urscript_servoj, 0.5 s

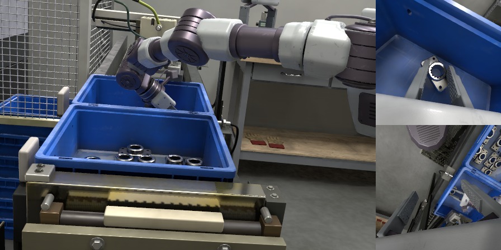R joints 136 0 -101 85 -84 47 173, 446 29 1147, 0 0 -100, 0 100 0, 104. L joints 91 15 -130 41 -26 77 -140, 619 80 875, -30 -70 -65, -91 41 -3, 39. Torso joints 667. Camera -247 997 1238, 65 -70 -28, -71 -70 10
servoj([2.3795, 0.0032, -1.7647, 1.4858, -1.4678, 0.8176, 3.0146]) # right
rq_move(0) # right
servoj([1.5886, 0.2600, -2.2763, 0.7104, -0.4475, 1.3388, -2.4495]) # left
rq_move(160) # left
set_torso([0.667])

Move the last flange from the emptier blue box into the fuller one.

servoj([2.3806, 0.0047, -1.7612, 1.4907, -1.4681, 0.8167, 3.0193]) # right
servoj([1.6923, 0.5123, -2.1007, 1.1306, -0.5729, 1.0346, -2.3810]) # left
rq_move(255) # left
